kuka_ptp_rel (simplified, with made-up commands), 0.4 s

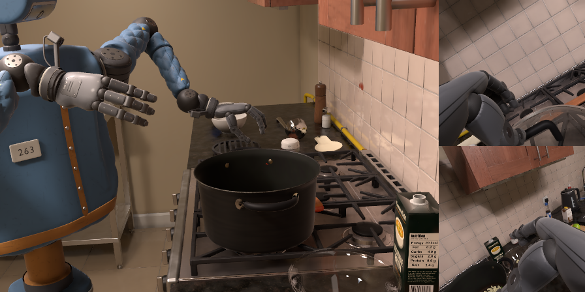R joints 68 19 -52 136 28 -90 116, 418 49 374, 23 83 -51, 97 -19 12, 96, tips 17 -13 122, 29 106 124, 6 107 125, -18 107 121. L joints 66 131 -112 140 -30 -49 133, 246 589 152, 47 27 -84, -58 -62 -53, 34, tips 17 -21 124, 26 -72 125, 6 -72 125, -15 -73 121. Torso joints 450. Camera 1196 -502 570, -68 67 -30, 72 70 -6

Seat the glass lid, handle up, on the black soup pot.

R: PTP_REL {A1 0.12, A2 -0.02, A3 0.11, A4 0.00, A5 0.15, A6 -0.08, A7 -0.01}
L: PTP_REL {A1 2.34, A2 -5.29, A3 -6.99, A4 -3.97, A5 -5.59, A6 -3.12, A7 3.43}
L: GRIP(20.8)
L: SET_thumb({thumb_x 0.1, thumb_y -4.6, thumb_z 0.1})
L: SET_index({index_x -0.7, index_y 7.5, index_z 0.1})
L: SET_middle({middle_x 0.0, middle_y 6.3, middle_z 0.0})
L: SET_ring({ring_x 0.6, ring_y 6.3, ring_z 0.0})
SET_torso({t1 -0.8})
